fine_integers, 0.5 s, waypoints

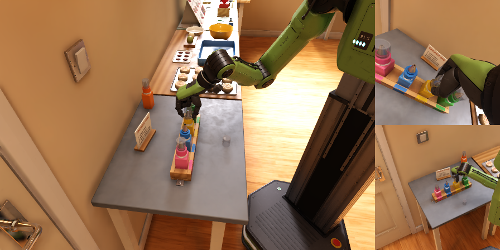R 460 -318 126, 0 0 -100, 76 -65 0, 14, tips 15 26 124, 15 65 125, 6 45 62, -10 43 56. Base. Camera 794 265 657, -38 -66 -65, -86 51 -2
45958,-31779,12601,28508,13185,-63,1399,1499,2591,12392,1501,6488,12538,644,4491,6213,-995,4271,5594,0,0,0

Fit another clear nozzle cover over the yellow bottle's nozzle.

45961,-31778,14090,28683,12858,-128,2851,1465,1438,12408,1484,7775,12563,642,4390,6613,-995,4171,5944,-2,0,-3
